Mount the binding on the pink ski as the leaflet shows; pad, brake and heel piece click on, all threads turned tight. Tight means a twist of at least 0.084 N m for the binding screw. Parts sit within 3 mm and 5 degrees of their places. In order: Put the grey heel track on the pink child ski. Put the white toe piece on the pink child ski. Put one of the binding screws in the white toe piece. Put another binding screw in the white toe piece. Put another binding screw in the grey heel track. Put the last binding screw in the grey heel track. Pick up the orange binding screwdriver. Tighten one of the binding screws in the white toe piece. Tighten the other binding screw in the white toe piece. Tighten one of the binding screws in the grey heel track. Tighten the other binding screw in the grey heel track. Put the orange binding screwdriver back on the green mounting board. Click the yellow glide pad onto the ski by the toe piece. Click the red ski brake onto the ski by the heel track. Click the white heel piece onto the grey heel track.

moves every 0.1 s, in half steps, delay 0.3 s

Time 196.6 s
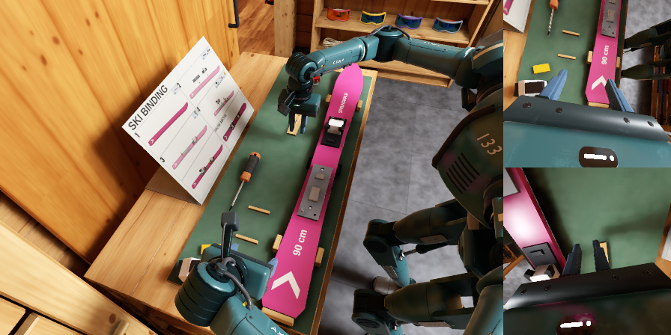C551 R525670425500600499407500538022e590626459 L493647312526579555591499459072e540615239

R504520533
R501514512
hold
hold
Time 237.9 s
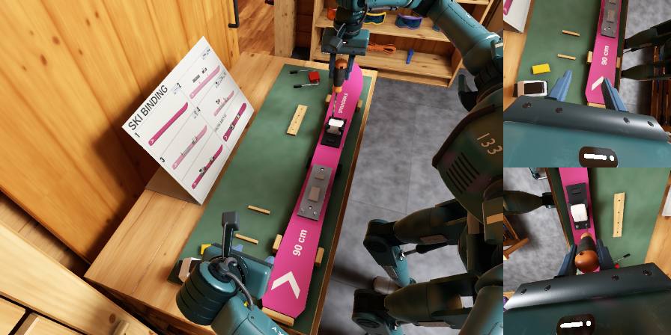C551 R554634436500600499402500520033e617601473 L493647313526579556591499459056e539619240

R502500501500388500500e500502500
R500500500500394500500
R500506500500420500500
R500514500500448500500
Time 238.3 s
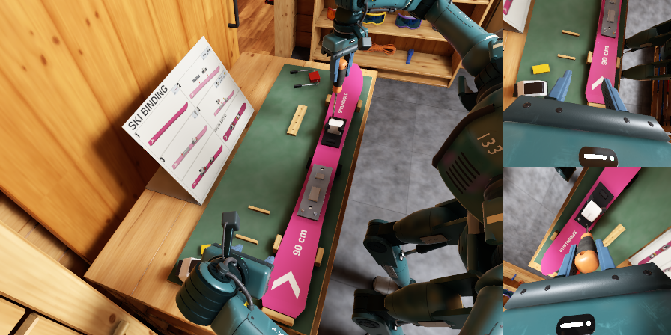C551 R555635436500600499419500441033e616603473 L493647313526579556591499459056e539619240

R500512500500476500500
R500508500500492500500
hold
hold
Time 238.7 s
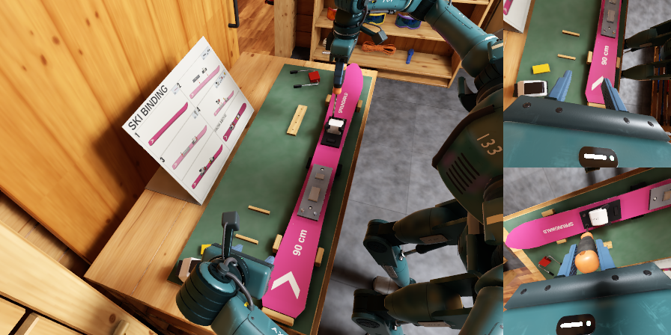C551 R555635436501600499459500409033e616604473 L494647313526579556591499459056e539619240

R500510500500546500500
R498510499500590500500
R498510499500608500500
R498510499500610500500e506492501
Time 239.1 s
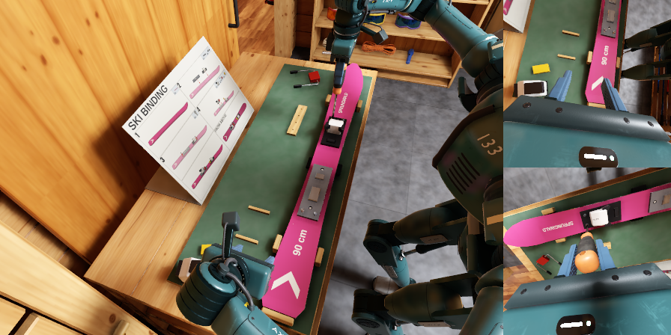C551 R555635436501600499458500409033e616604473 L494647313526579556591499459056e539619240

R497510501500610500500e506492501
R499510502500610500500e508494502
R499510502500610500500e508496502
R499510502500610500500e508496502
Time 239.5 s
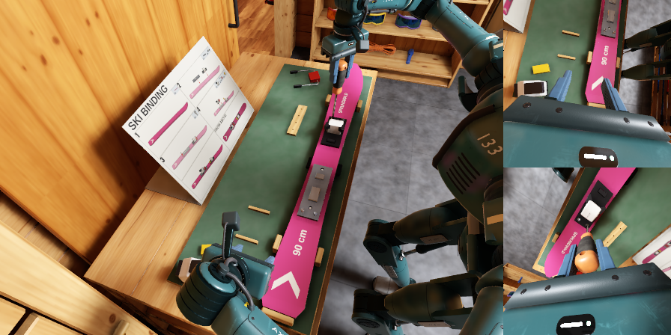C551 R555635436501600499406500466033e616603473 L494647313526579556591499459056e539619240

R499510502500610500500e508496502
R499510502500610500500e508496502
R499510502500610500500e506496501
R499510502500610500500e504496500
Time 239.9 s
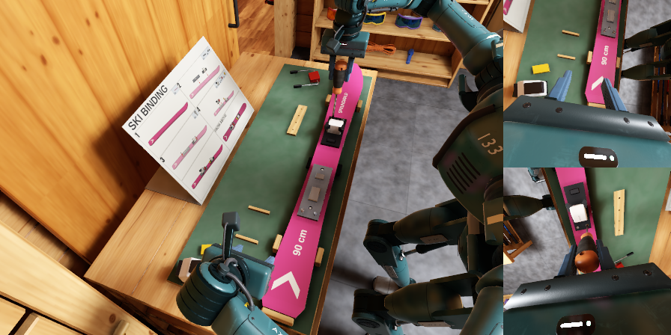C551 R555636436500600499410501544033e617601473 L494647313526579556591499459056e539619240

R499510502502610501500e504496500
R499510502502612501500e506496501
R499510502502612501500e504494500
R499510502502612501500e506494501
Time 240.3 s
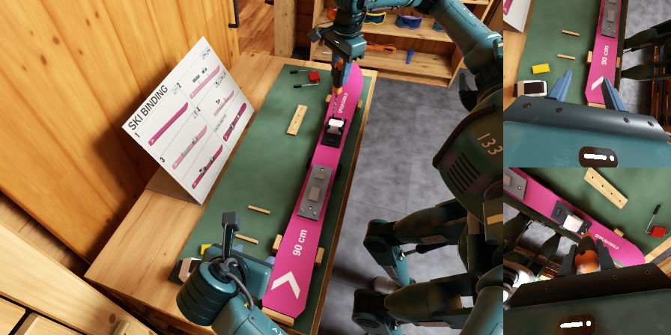C551 R554636436500600499469501595033e618599473 L494647313526579556591499459056e539619240

R499510502502612501500e509490500
R499510502502612501500
R499510502502610501500
R499510502502608501500
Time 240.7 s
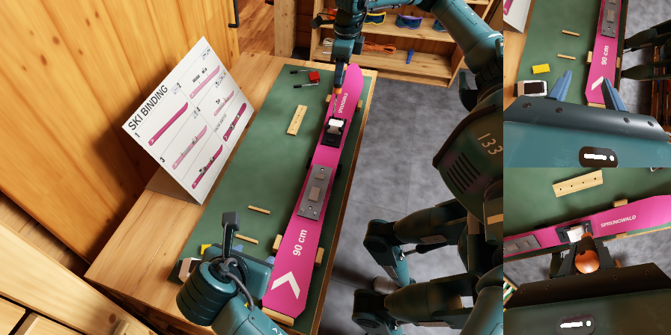C551 R555636436500600500547500588033e618598472 L494647313526579556591499459056e539619240

R499510502502610501500
R500510500502612501500
R500510500502610501500e505488498
R499508502500598500500e505488498
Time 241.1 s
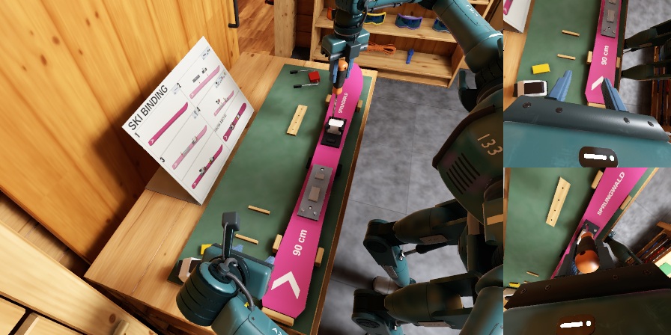C551 R555636436500600500596500527033e619596472 L494647313526579556591499459056e539619240

R499500502500548500500
R499494502500490500500
R499492502500440500500
R500494500502406501500
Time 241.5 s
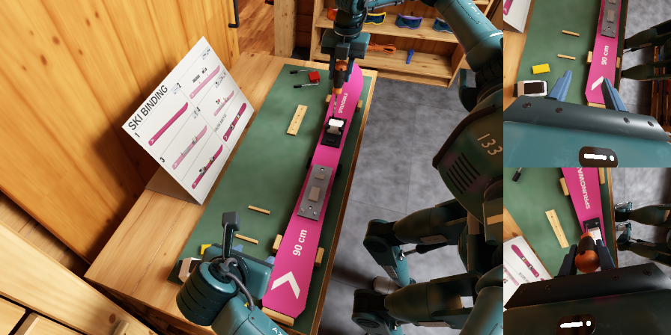C551 R555636436500600500590500457033e619593471 L494647313526579556591499459056e539619240

R500498500499392502500
R500500500499392502500e499508502
R499502502500392500500
R500500500500388500500
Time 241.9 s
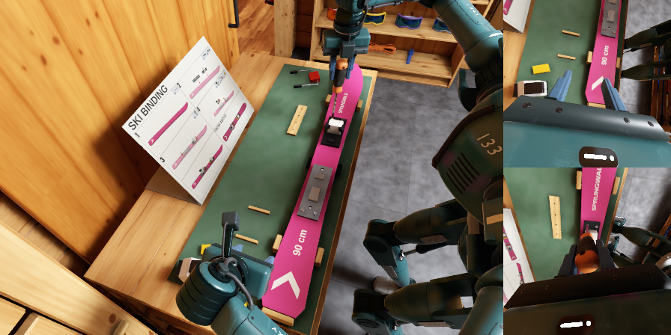C551 R555635436500600501600500506033e619594472 L493647313526579556591499459056e539619240

R500500500500388500500
R498500499500390500500e497506501
R498500499500390500500
R498500499498390499500
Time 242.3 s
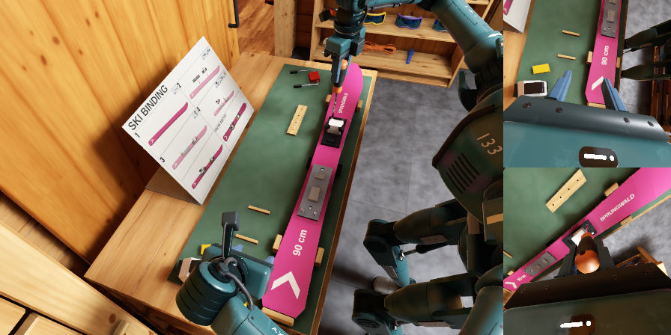C551 R555635436499600500564500577033e619597472 L493647313526579556591499459056e539619240

R500500500498388499500
R500500500499390502500e500504500
R501500498499390502500
R501500498500392500500
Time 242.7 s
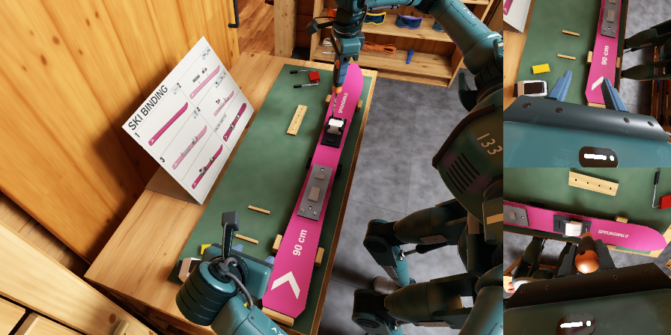C551 R554635436500600499486501599033e618599472 L493647313526579556591499459056e539619240

R500500500500392500500
R500500500500390500500
R501500498500388500500e496504500
R501500498500388500500
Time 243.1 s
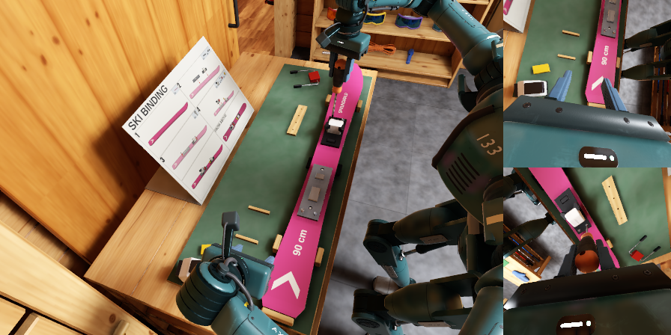C551 R554635436499600499418500558033e617601473 L493647313526579556591499459056e539620240

R500500500498390499500
R500500500498390499500
R500500500500390500500e500502500
R503502499500394500500
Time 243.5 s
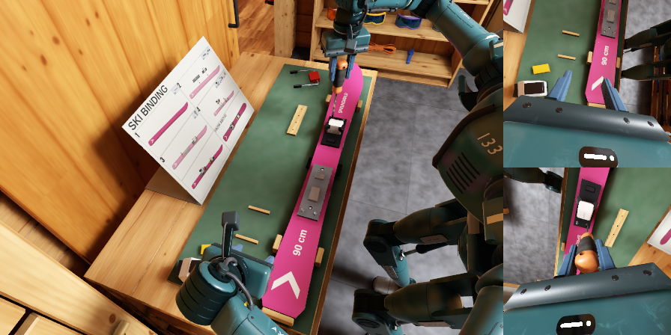C551 R555635436500600499402500479033e617602473 L494647313526579556591499459056e539619240

R503506499500418500500e504492500
R500514500500450500500
R500512500500476500500
R500510500500492500500
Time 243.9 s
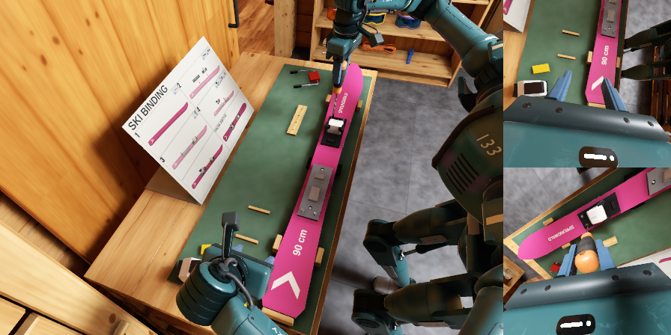C551 R555635436501600499446500416033e616604473 L493647313526579556591499459056e539620240

hold
hold
R499510502500540500500
R499510502500578500500
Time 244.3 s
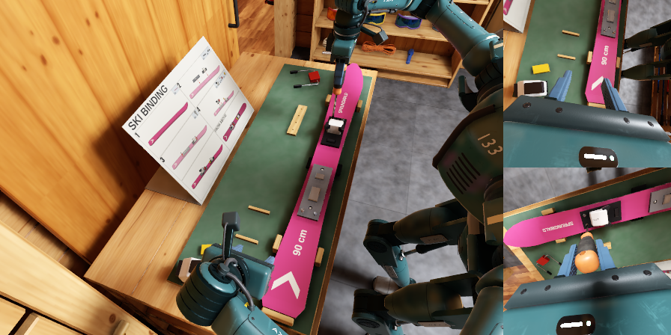C551 R555636436501600500461500408033e616603473 L494647313526579556591499459056e539619240

R497510501500594500500e506494501
R497510501500596500500e506494501
R497510501500598500500e506494501
R499510502500596500500e508496502
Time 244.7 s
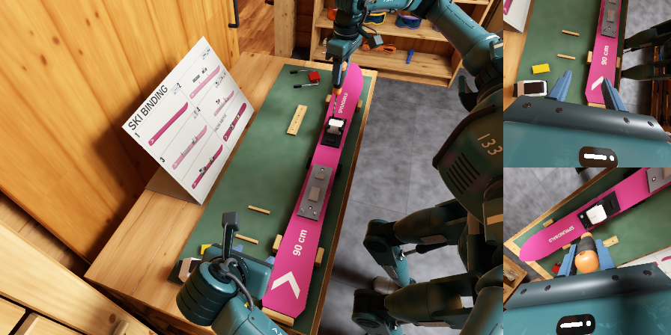C551 R555636436501600499431500428033e616602473 L494647313526579556591499459056e539619240

R499510502500596500500e508498502
R499510502500596500500e506496501
R499510502500596500500
R500510500500598500500
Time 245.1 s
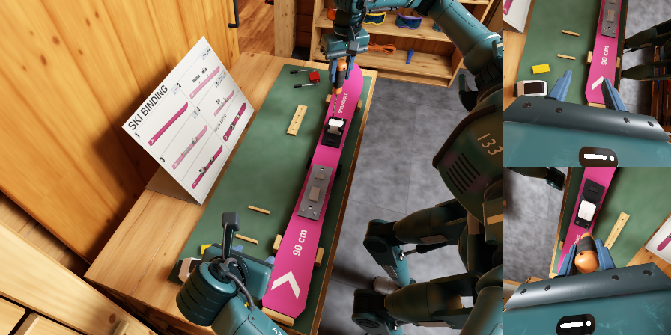C551 R555636436500600499401500490033e617600473 L494647313526579556591499459056e539619240

R500510500500598500500
R499510502500590500500
R499510502500558500500
hold
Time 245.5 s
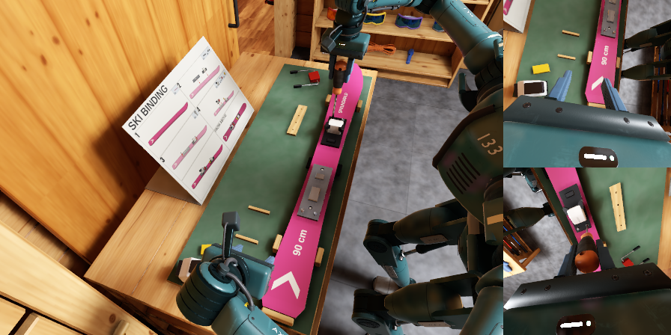C551 R555636436500600499418500557033e618599473 L494647313526579556591499459056e539619240

hold
hold
R500510500500520500500
R500510500500536500500e506496501
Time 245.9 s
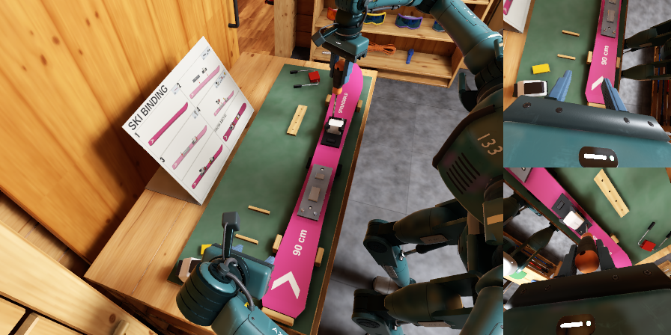C551 R555636436500600499440501580033e618599473 L494647313526579556591499459056e539619240

R500512500500528500500
hold
R499510502498506499500
hold
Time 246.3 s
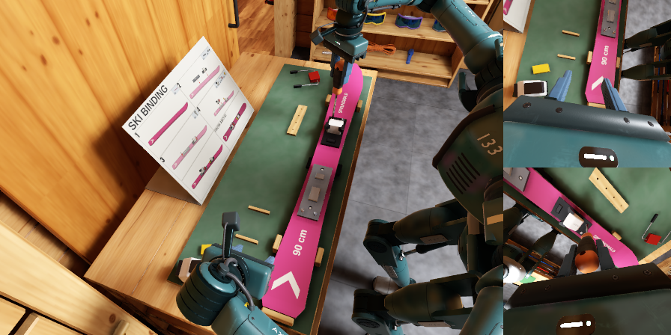C551 R555636436499600499452500588033e618598472 L494647313526579556591499459056e539619240

hold
R500502500500488500500
R500494500500468500500
R500492500498434499500
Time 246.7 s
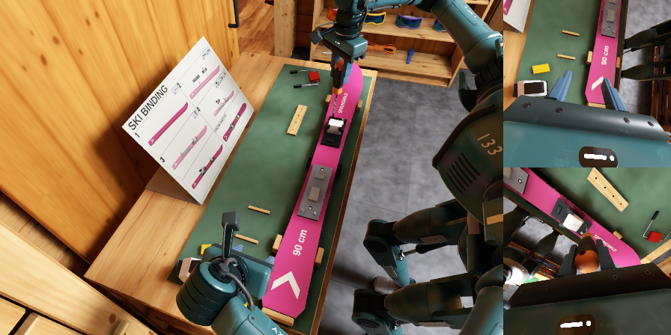C551 R555636436500600499453501588033e618598472 L494647313526579556591499459056e539619240

R500492500497406501500
R500496500499392502500e496506500
R500496500500390500500
R501496498500390500500
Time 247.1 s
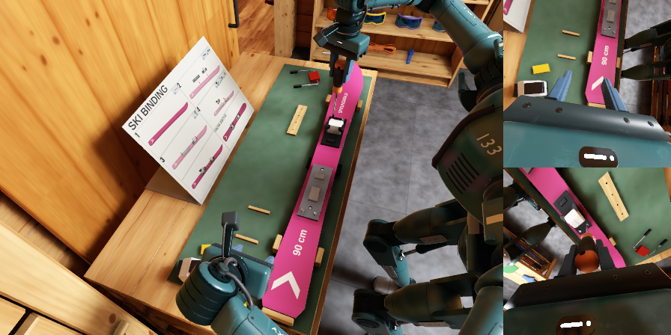C551 R555635436500600498425501566033e618598472 L494647313526579556591499459056e539619240

R501496498500388500500e497506501
R502496501500390500500
R500496500500390500500
R500498500498388499500e497506501
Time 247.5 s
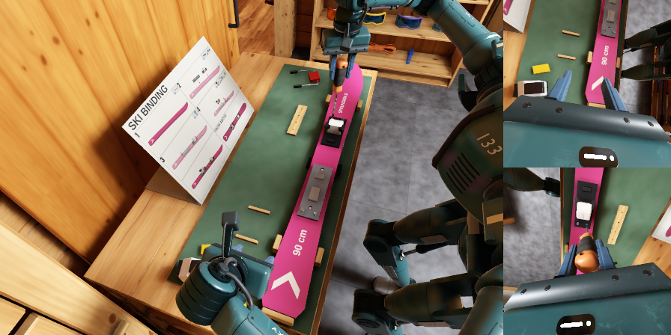C551 R555634436500600499401500490033e617600473 L493647313526579556591499459056e539619240

R503496499498398499500
R516494495500434500500
R529496487500470500500
R534498486500488500500
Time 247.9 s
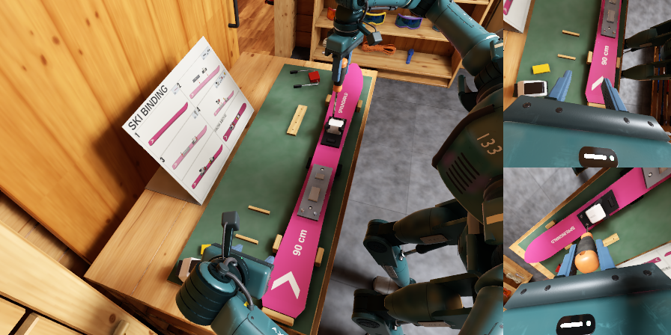C551 R555633436501600499440500420033e616601473 L493647313526579556591499459056e539619240

R533500487500494500500
R519500494500496500500
hold
hold
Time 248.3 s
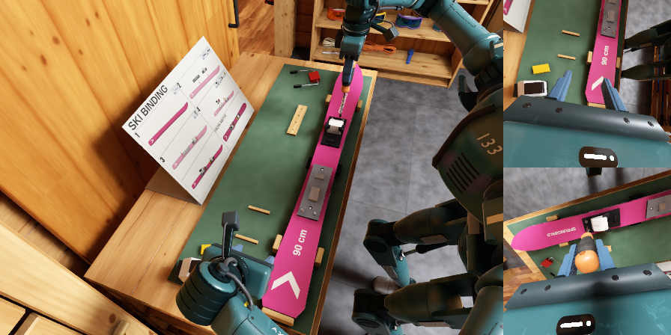C551 R561633434501600499460500408033e619602473 L494647313526579556591499459056e539619240

R501500498500502500500
hold
R501502498
R500506500
